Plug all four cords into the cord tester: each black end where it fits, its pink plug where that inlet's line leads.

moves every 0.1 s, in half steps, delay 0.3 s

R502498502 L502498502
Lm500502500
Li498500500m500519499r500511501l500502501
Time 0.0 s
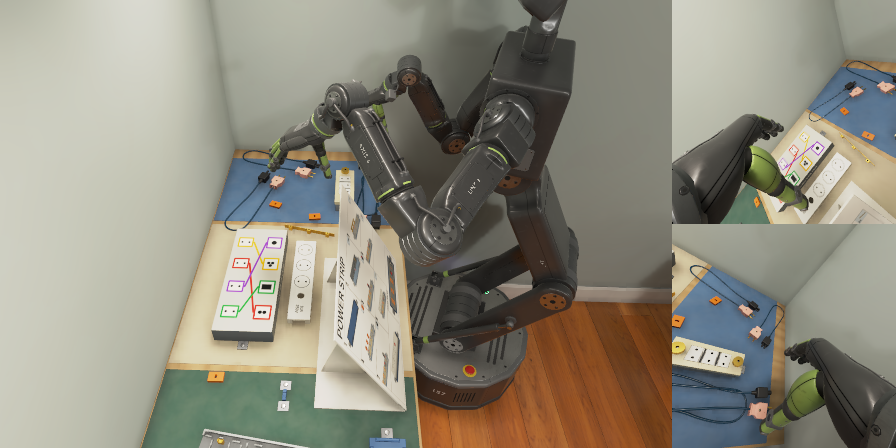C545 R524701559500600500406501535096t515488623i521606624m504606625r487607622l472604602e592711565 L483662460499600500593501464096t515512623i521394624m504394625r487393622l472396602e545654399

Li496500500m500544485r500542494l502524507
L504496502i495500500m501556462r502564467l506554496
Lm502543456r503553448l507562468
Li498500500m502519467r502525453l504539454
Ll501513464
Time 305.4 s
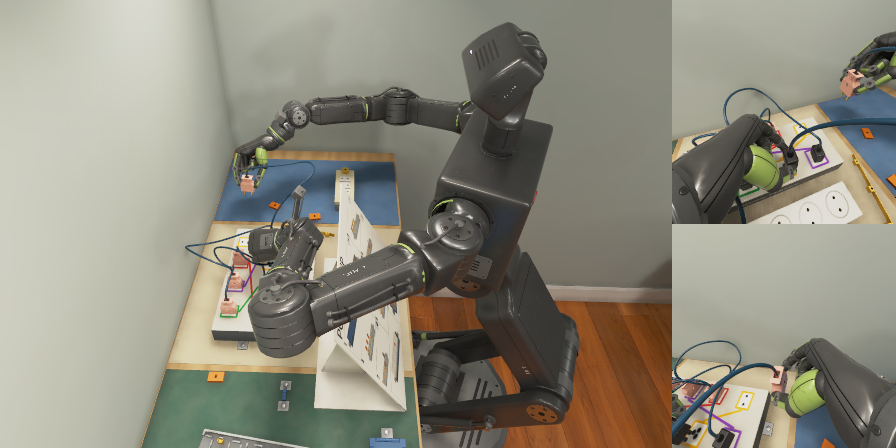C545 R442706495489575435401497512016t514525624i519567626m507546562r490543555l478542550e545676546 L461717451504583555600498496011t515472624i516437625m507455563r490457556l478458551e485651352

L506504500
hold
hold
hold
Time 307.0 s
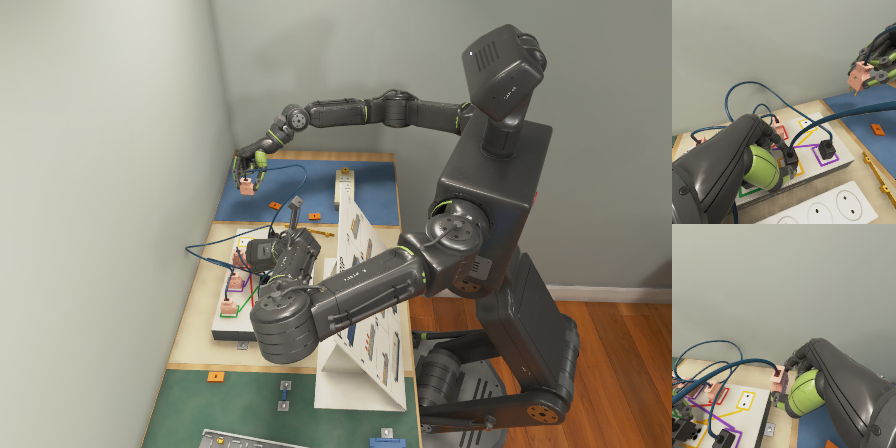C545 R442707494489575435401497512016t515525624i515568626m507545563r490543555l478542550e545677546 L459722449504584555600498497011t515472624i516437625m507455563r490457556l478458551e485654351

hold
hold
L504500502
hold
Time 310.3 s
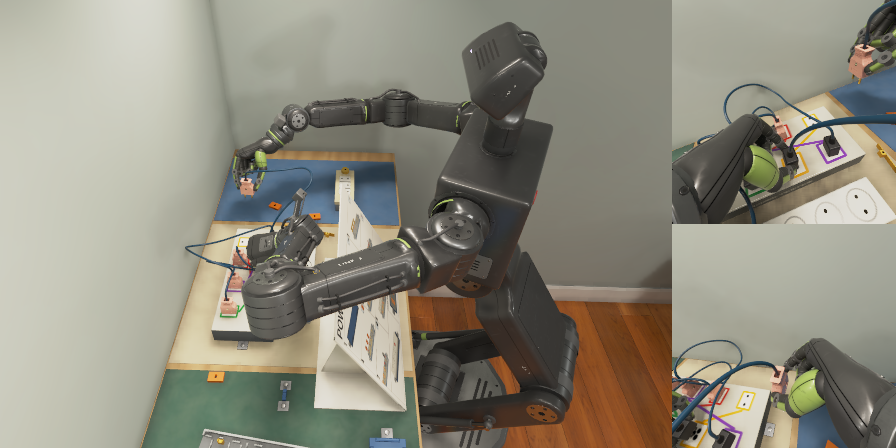C545 R442707494489575435401497512017t515524624i515567626m507545563r490543555l478542550e545676546 L459723449500592540600501498011t515472624i516437625m507455563r490457556l478459551e481650359

hold
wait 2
L502498496504500500500
L502498496506500500500
hold
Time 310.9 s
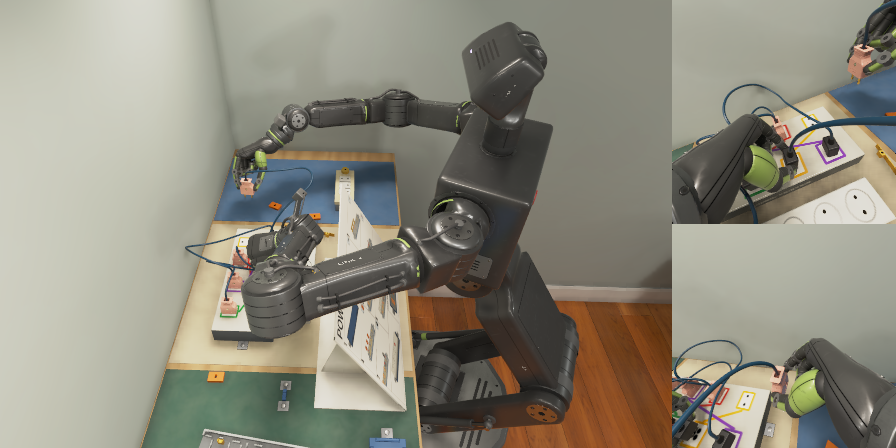C545 R442707494489575435401497512017t515524624i515567626m507545563r490543555l478542550e545676546 L459723450500592540600501498011t515472624i516437625m507455563r490457556l478459551e480650359

L502500500
L502504500
L502506500
L504508500
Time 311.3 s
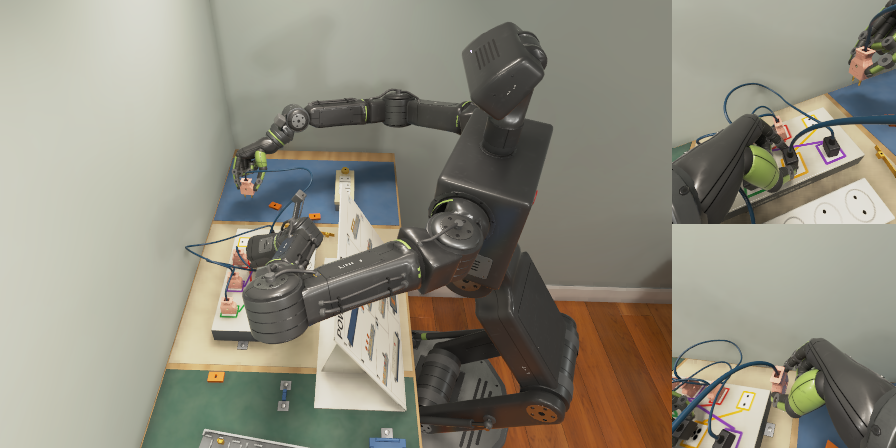C545 R442707494489575435401497512017t515524624i515567626m507545563r490543555l478542550e545676546 L459723449500591542600501498011t515472624i516437625m507455563r490457556l478459551e481651358

L504508500
L502498500
hold
hold
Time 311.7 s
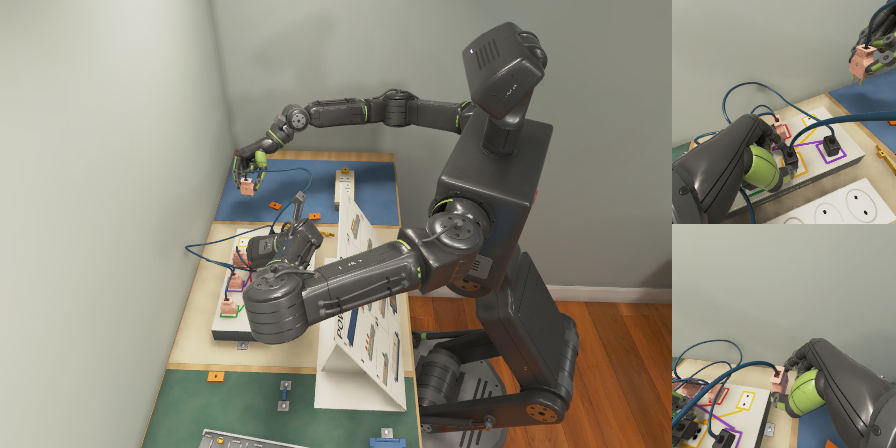C545 R442707494489575435401497512017t515524624i515567626m507545563r490543555l478542550e545676546 L459723449500591542600502498011t515471624i516436625m507455563r490457556l478459551e481651358

hold
hold
hold
L504494500
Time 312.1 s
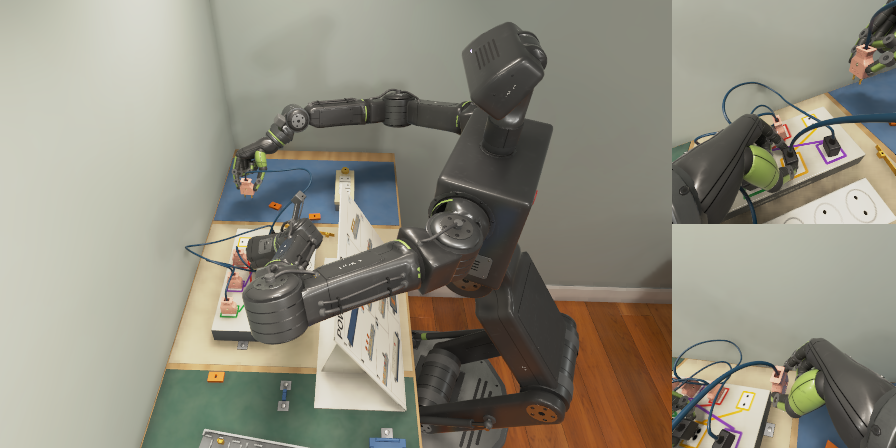C545 R442707494489575435401497512017t515524624i515567626m507545563r490543555l478542550e545677546 L459723449500591542600501498011t515471624i516436625m507455563r490457556l478459551e481651358

L504490500
L502490500
hold
hold
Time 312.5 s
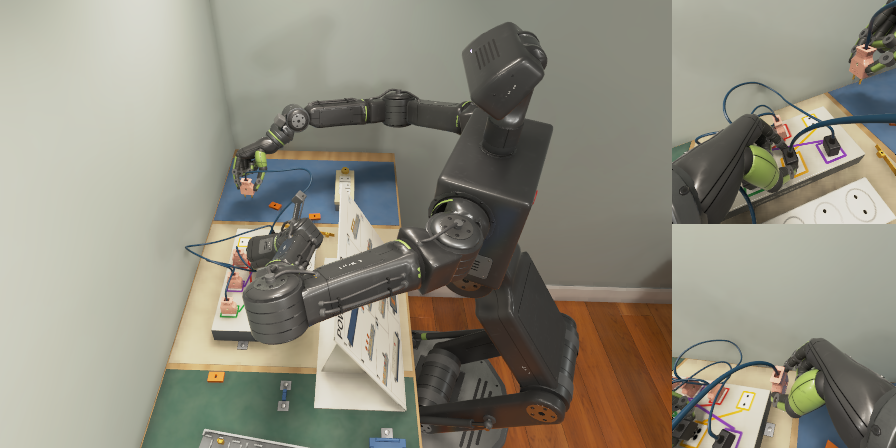C545 R442707494489575435401497512017t515524624i515567626m507545563r490543555l478542550e545676546 L459723449500591542600501498011t515471624i516436625m507455563r490457556l478459551e481651358

hold
L502498500502500496500
L502498500506500494500
L500498500507500492500
L500500500507500490500
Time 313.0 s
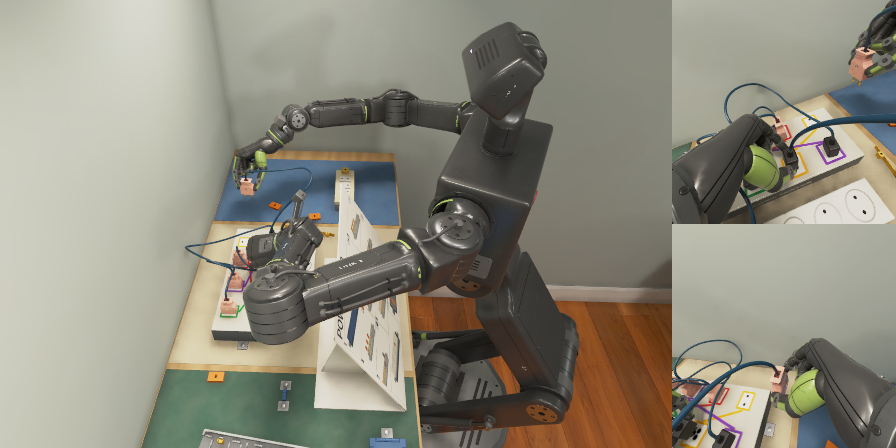C545 R442707494489575435401497512017t515524624i515567626m507545563r490543555l478542550e545676546 L459722449500591542600501498011t515471624i516436625m507455563r490457556l478459551e481651357

L502500502507500492500
L502498502506500494500
hold
hold
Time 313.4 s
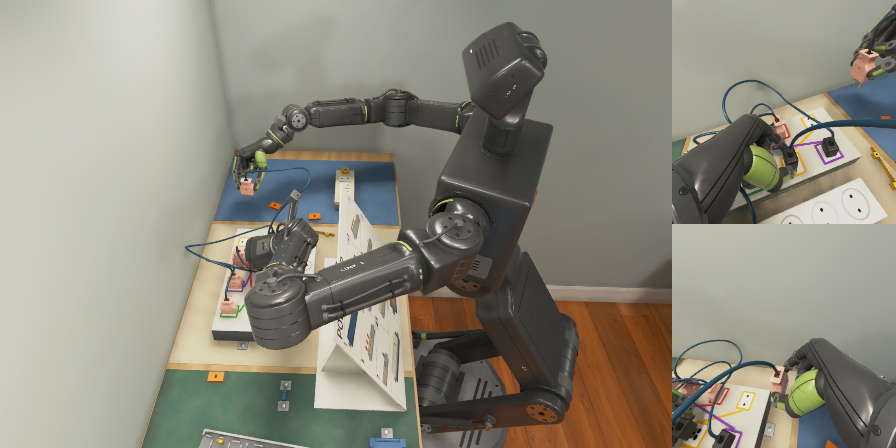C545 R442707494489575435401497512017t515524624i515567626m507545563r490543555l478542550e545676546 L459722449506589546600495498011t515471624i516436625m507455563r490457556l478459551e482651355

hold
hold
L502500500
L504502500502500498500
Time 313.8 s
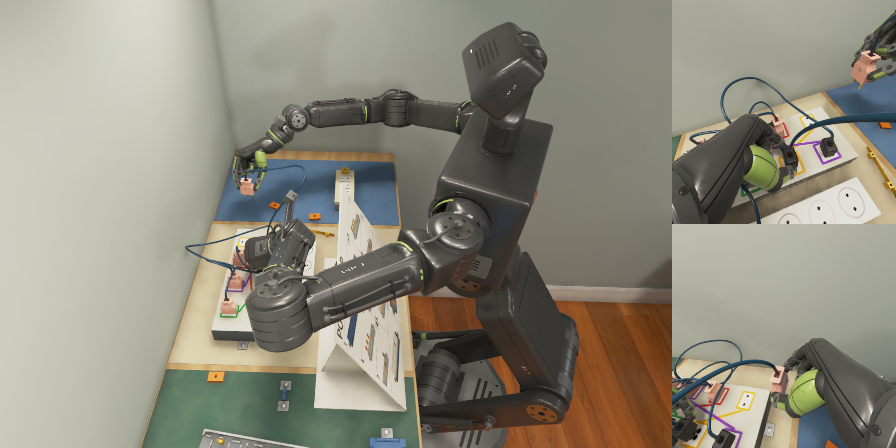C545 R442707494489575435401497512017t515524624i515567626m507545563r490543555l478542550e545676546 L459722449508587548600492497011t515471624i516436625m507455563r490457556l478459551e483651355

L504502500
hold
L502502502
L504506502
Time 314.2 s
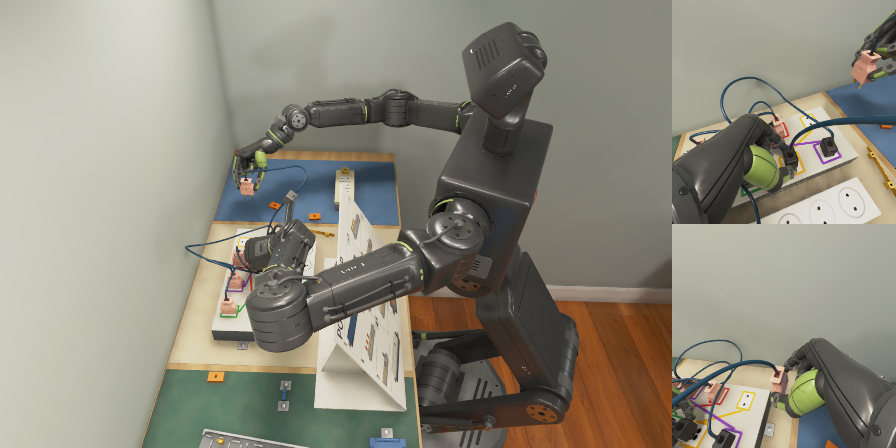C545 R442707494489575435401497512017t515524624i515567626m507545563r490543555l478542550e545676546 L459723449509587548600491497011t515471624i516436625m507455563r490457556l478459551e483651354

L504508502
L502508500
L502498500500500500500
hold
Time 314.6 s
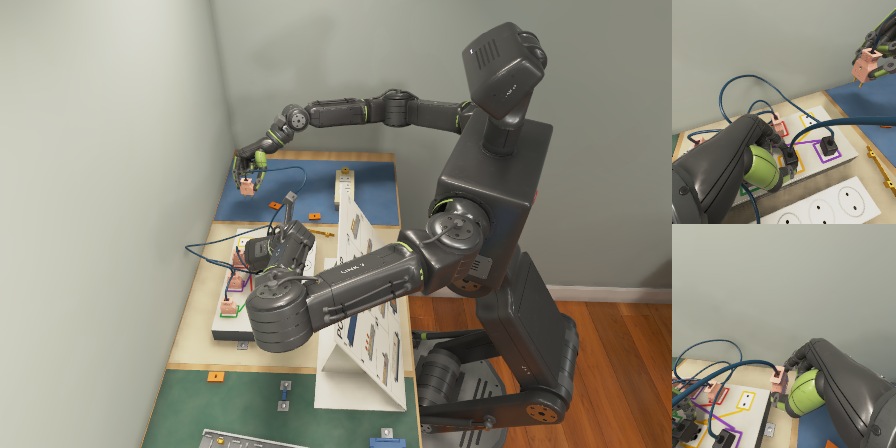C545 R442707494489575435401497512017t515524624i515567626m507545563r490543555l478542550e545676546 L459724449509587548600491497011t515471624i516436625m507455563r490457556l478459551e483652355

hold
hold
hold
hold
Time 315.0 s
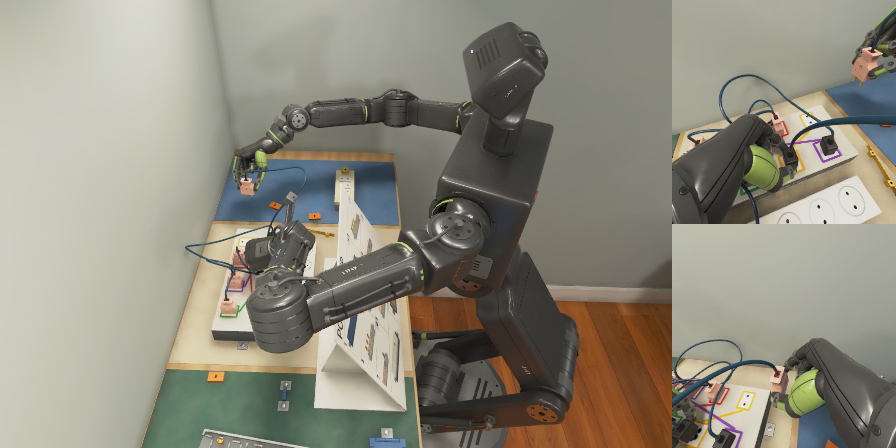C545 R442707494489575435401497512017t515524624i515567626m507545563r490543555l478542550e545677546 L459724449509587548600491497011t515471624i516436625m507455563r490457556l478459551e483652355

hold
L502498500
L502494500
L502488500
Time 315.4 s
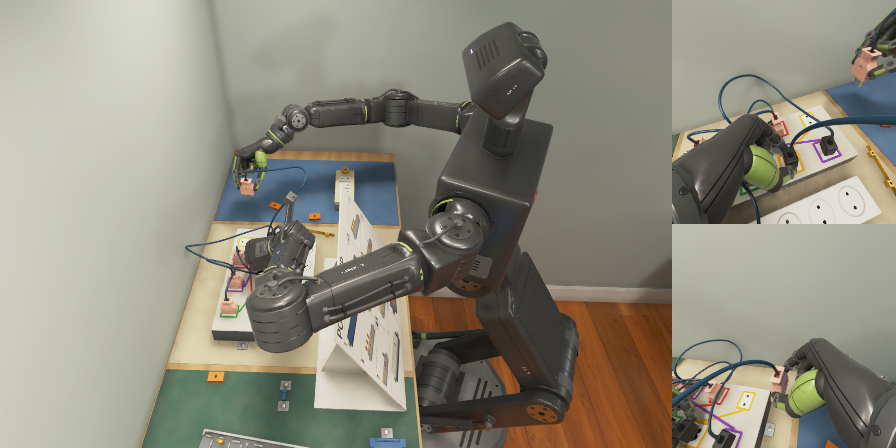C545 R442707494489575435401497512017t515524624i515567626m507545563r490543555l478542550e545676546 L459724450509587548600491497011t515471624i516436625m507455563r490457556l478459551e483652355

hold
hold
hold
hold
L502498498502500496500
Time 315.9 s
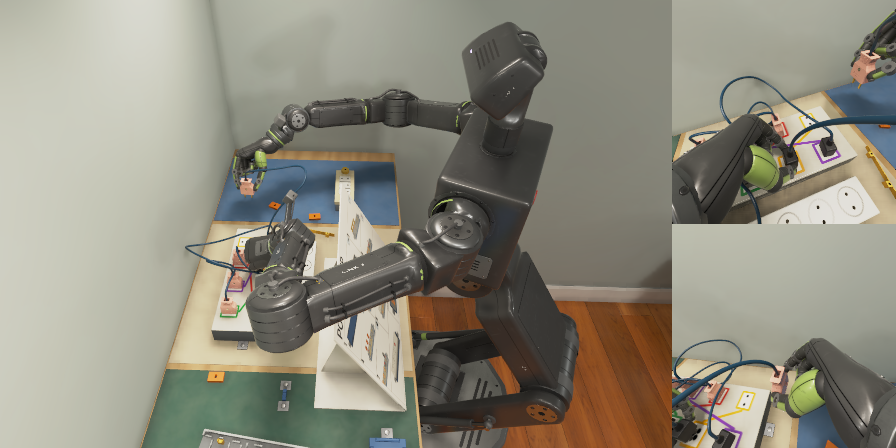C545 R442707494489575435401497512017t515524624i515567626m507545563r490543555l478542550e545676546 L459722450509587548600491497011t515471624i516436625m507455563r490457556l478459551e483651354

L500498498502500492500
L500498498501500490500
L500498500502500492500
hold
L502498500500500498500
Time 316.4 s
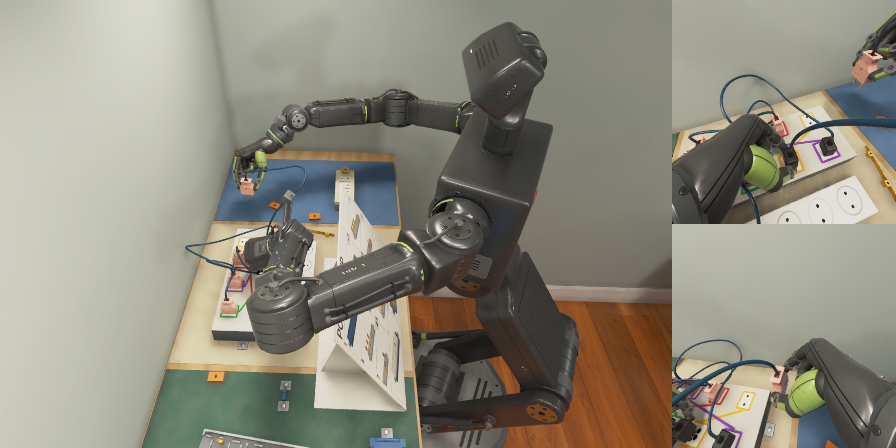C545 R442707494489575435401497512017t515524624i515567626m507545563r490543555l478542550e545676546 L459722449512587549599488497011t515471624i516436625m507455563r490457556l478459551e483651354

hold
hold
hold
L502502500500502500500
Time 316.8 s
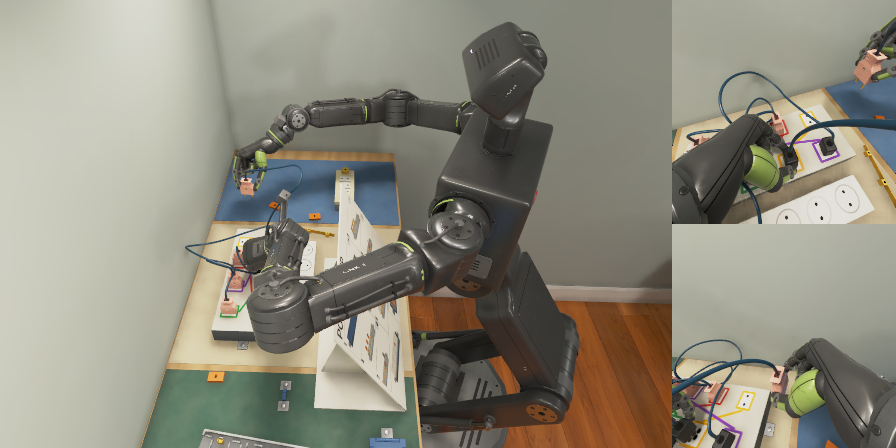C545 R442707494489575435401497512017t515524624i515567626m507545563r490543555l478542550e545676546 L459722449515586549599484498011t515471624i516436625m507455563r490457556l478459551e483651354

L500506502
L500504500500502500500
L502500500
hold
hold
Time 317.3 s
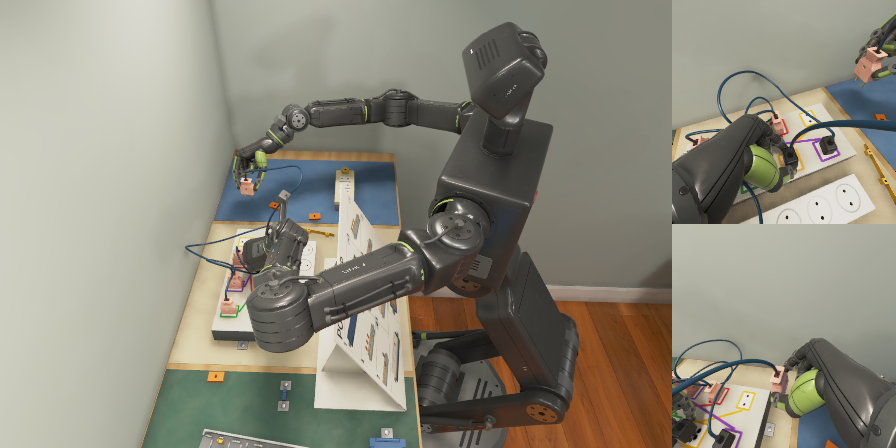C545 R442707494489575435401497512017t515524624i515567626m507545563r490543555l478542550e545676546 L459723449515586548599484497011t515471624i516436625m507455563r490457556l478459551e483651354

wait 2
L502498500502500502500
L502502500
Rt503520495i503480493 L502506500
L502508500
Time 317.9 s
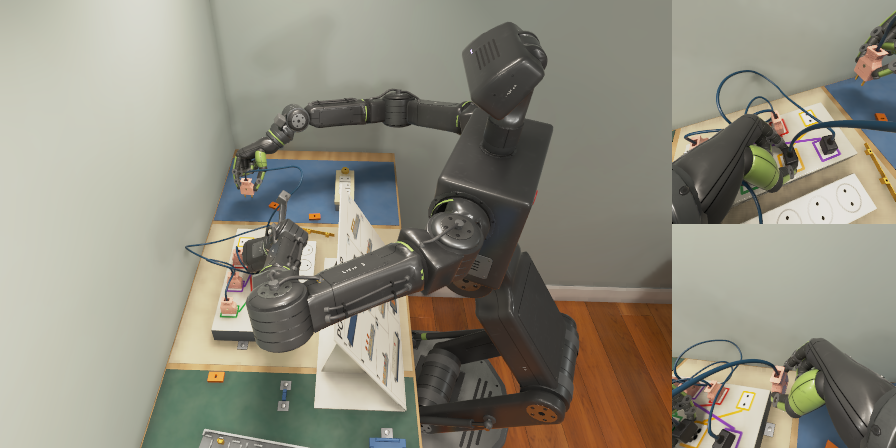C545 R442707494489575435401497512017t515524624i515567626m507545563r490543555l478542550e545676546 L459723449515586548599484497011t515471624i516436625m507455563r490457556l478459551e483651354

L502512500
L502498500
hold
hold
